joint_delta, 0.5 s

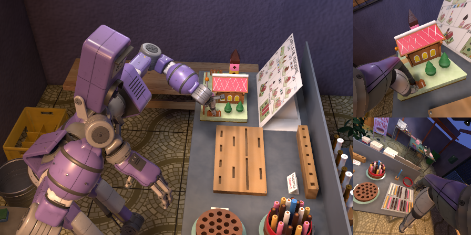R joints 147 62 -62 108 -87 111 -134, 417 -270 1284, 0 0 -100, 100 0 0, 96, tips 15 -12 123, 21 106 124, 4 106 125, -13 107 122. L joints -33 77 39 115 38 -91 140, 319 566 855, 21 10 -97, 39 -92 -1, 1, tips 16 -35 124, 17 -57 126, 7 -45 63, -11 -43 56. Torso joints 414. Base. Camera 786 -884 2171, -31 68 -66, 92 39 -3

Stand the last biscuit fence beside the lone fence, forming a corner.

Rt500500500 L500500500500500500500513t500509500i499490500m500501508r501502507 B500500500
